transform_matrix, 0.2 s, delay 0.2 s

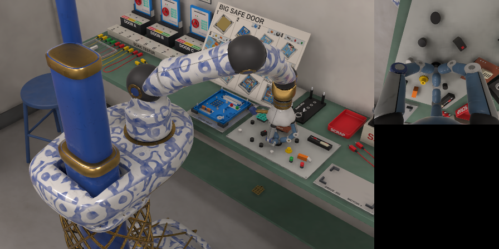R 400 -255 12, 0 -1 -100, 100 0 0, 10, tips 0 -14 132, 11 6 132, -12 6 132. Base. Camera -719 -900 1061, 57 54 -61, 68 -73 -2
matrix: -0.002 1.000 0.004 0.400 1.000 0.002 -0.009 -0.255 -0.009 0.004 -1.000 0.012; gripper: 0.010; thumb: 0.000 -0.014 0.132; index: 0.011 0.006 0.132; middle: -0.012 0.006 0.132
base: 0.000 0.000 0.000

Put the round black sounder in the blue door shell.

matrix: -0.002 1.000 0.005 0.397 1.000 0.002 -0.009 -0.238 -0.009 0.005 -1.000 0.055; gripper: 0.000; thumb: 0.000 -0.009 0.129; index: 0.004 0.003 0.128; middle: -0.004 0.002 0.127
